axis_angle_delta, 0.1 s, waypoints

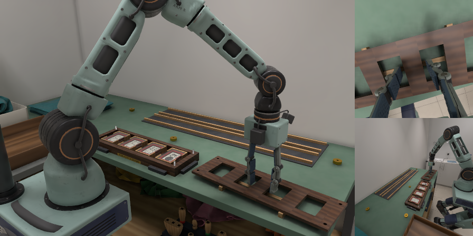R 404 -303 36, 0 0 -100, -10 -100 0, 56. Base. Camera -336 -601 512, 73 58 -35, 61 -79 -3

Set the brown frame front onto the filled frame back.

position: 0.0 0.0 0.0; rotation: 0.18 -0.98 -0.01 0.7; gripper: 3.1
base: 0.0 0.0 0.0
